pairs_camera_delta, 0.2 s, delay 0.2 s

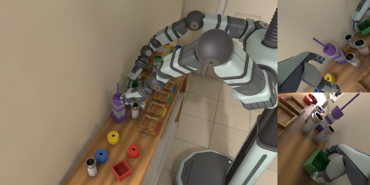R -23 -35 1261, -3 74 68, -73 45 -52, 53, tips 13 7 104, 20 74 105, 5 73 105, -8 34 51. L -21 52 980, -3 73 68, 93 27 -26, 74, tips 13 4 104, 20 -83 106, 5 -82 105, -8 -34 56. Base. Camera 875, 2 -73 -68

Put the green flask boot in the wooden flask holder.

R: position x=+63 y=-6 z=-35 rotation rx=+0.2 ry=-5.4 rz=-5.0 grip=-15 thumb thumb_x=+0 thumb_y=+14 thumb_z=-1 index index_x=+0 index_y=-6 index_z=+0 middle middle_x=+0 middle_y=-8 middle_z=-1 ring ring_x=+0 ring_y=+0 ring_z=-2 | L: position x=+0 y=+0 z=+0 thumb thumb_x=+0 thumb_y=+0 thumb_z=+0 index index_x=+0 index_y=+0 index_z=+0 middle middle_x=+0 middle_y=+0 middle_z=+0 ring ring_x=+0 ring_y=+1 ring_z=+0 | base forward=+0 left=+0 turn_left=+0.0
